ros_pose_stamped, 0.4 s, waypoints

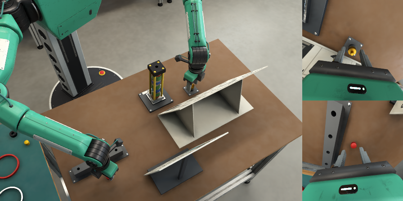R 704 -402 55, 0 0 -100, 98 18 0, 44. L 697 183 38, 0 0 -100, -1 100 0, 48. Camera 1061 -548 1080, -36 42 -83, 76 65 0
right_pose: {position: {x: 0.7037, y: -0.4016, z: 0.0548}, orientation: {x: -0.642, y: -0.767, z: 0.001, w: 0.002}}
right_gripper: {position: 0.0443}
left_pose: {position: {x: 0.6970, y: 0.1834, z: 0.0380}, orientation: {x: -0.003, y: 1.000, z: 0.000, w: 0.001}}
left_gripper: {position: 0.0476}

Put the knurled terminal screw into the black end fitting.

right_pose: {position: {x: 0.7037, y: -0.4016, z: 0.0551}, orientation: {x: -0.642, y: -0.767, z: 0.001, w: 0.002}}
left_pose: {position: {x: 0.6969, y: 0.1832, z: 0.0383}, orientation: {x: -0.003, y: 1.000, z: 0.000, w: 0.001}}
left_gripper: {position: 0.0076}
